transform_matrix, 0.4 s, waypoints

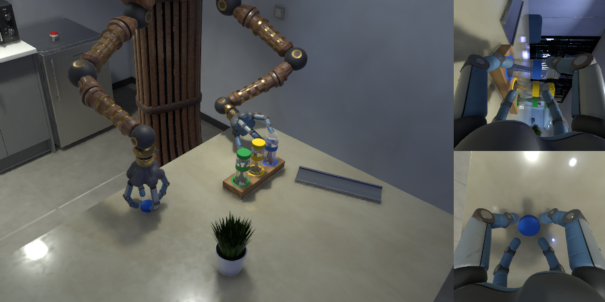R 763 -517 38, 0 0 -100, 100 2 0, 68, tips 0 -44 179, 43 0 178, 0 43 178, -44 0 179. L 719 28 107, 99 7 -12, 4 71 70, 98, tips 0 58 179, 58 0 179, 1 -59 179, -59 0 179. Base. Camera 1880 -950 1123, -67 46 -58, 53 84 6
right matrix: -0.015 1.000 -0.003 0.763 1.000 0.015 0.000 -0.517 0.000 -0.003 -1.000 0.038; gripper: 0.068; thumb: 0.000 -0.044 0.179; index: 0.043 0.000 0.178; middle: 0.000 0.043 0.178; ring: -0.044 0.000 0.179
left matrix: -0.134 0.038 0.990 0.719 0.700 0.711 0.067 0.028 -0.702 0.702 -0.122 0.107; gripper: 0.098; thumb: 0.000 0.058 0.179; index: 0.058 0.000 0.179; middle: 0.001 -0.059 0.179; ring: -0.059 0.000 0.179
base: 0.000 0.000 0.000

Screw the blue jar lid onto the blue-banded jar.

right matrix: -0.015 1.000 -0.001 0.761 1.000 0.015 0.000 -0.517 0.000 -0.001 -1.000 0.018; index: 0.043 -0.001 0.179; middle: 0.000 0.044 0.178; ring: -0.044 0.001 0.179
left matrix: -0.133 0.038 0.990 0.719 0.700 0.711 0.067 0.028 -0.702 0.702 -0.122 0.106; ring: -0.059 0.000 0.178
